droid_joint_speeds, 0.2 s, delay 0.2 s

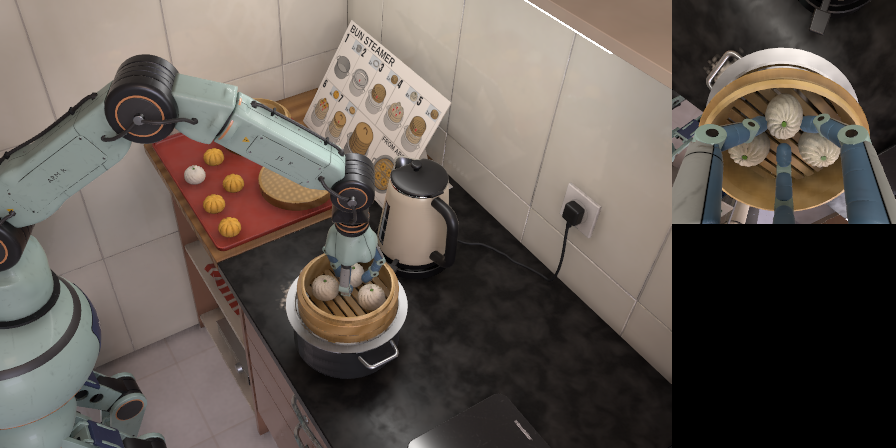R joints 29 39 79 7 55 42, 511 -275 146, 2 3 -100, 26 -96 -2, 35, tips 0 -29 146, 25 14 146, -17 10 143. Torso joints 281. Base. Camera 38 -1018 1159, 36 61 -70, 86 -51 0

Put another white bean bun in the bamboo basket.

[0.00, 0.00, 0.00, 0.00, 0.00, 0.00, 0.72, 0.000, -0.066, 0.012, 0.048, 0.049, 0.015, 0.000, 0.000, 0.000, 0.000, 0.000, 0.000, 0.00]
